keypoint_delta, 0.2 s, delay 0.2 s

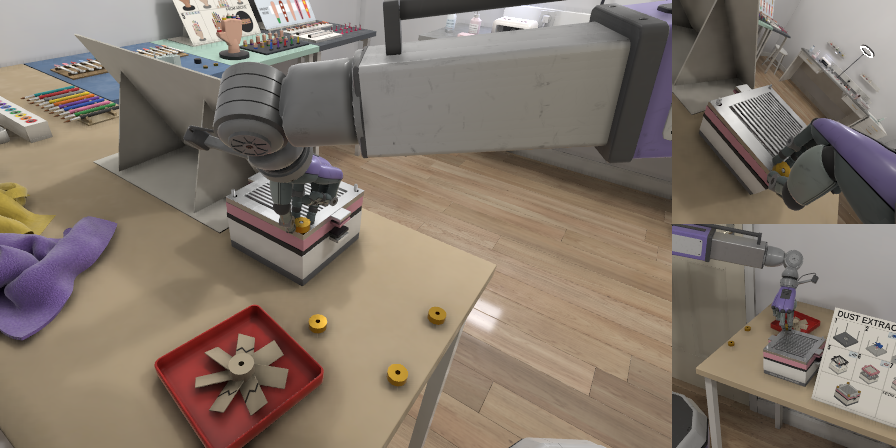R -38 340 479, 0 100 0, 40 0 92, 12, tips 20 34 121, 25 58 122, 5 65 123, -8 29 64, -17 31 57. Base. Camera 1216, 3 58 81, 100 -5 0

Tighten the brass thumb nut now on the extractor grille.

R503498499500500493503500507t489494500i500503501m502504500r499500500l501500501 B500500500
